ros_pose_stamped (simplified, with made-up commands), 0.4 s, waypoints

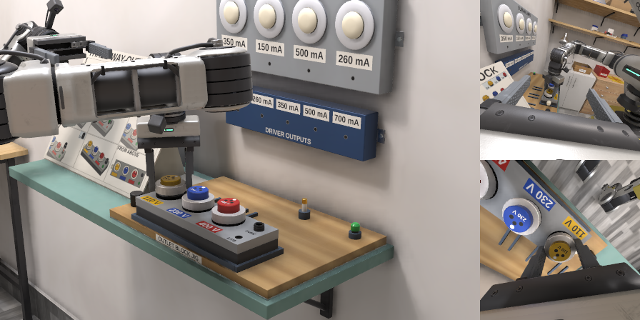R 420 -49 87, 0 0 -100, -84 54 0, 56. L 386 207 293, 8 -99 -7, -100 -8 1, 110. Camera -225 -1053 506, 60 74 -30, 78 -63 0
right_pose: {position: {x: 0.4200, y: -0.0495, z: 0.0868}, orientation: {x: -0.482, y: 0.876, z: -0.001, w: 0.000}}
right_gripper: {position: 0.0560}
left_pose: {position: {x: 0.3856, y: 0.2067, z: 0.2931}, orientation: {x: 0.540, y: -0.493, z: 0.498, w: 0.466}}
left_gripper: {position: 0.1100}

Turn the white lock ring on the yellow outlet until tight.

right_pose: {position: {x: 0.4210, y: -0.0497, z: 0.0858}, orientation: {x: -0.321, y: 0.947, z: -0.001, w: 0.000}}
right_gripper: {position: 0.0453}
left_pose: {position: {x: 0.3857, y: 0.2065, z: 0.2930}, orientation: {x: 0.541, y: -0.493, z: 0.498, w: 0.466}}
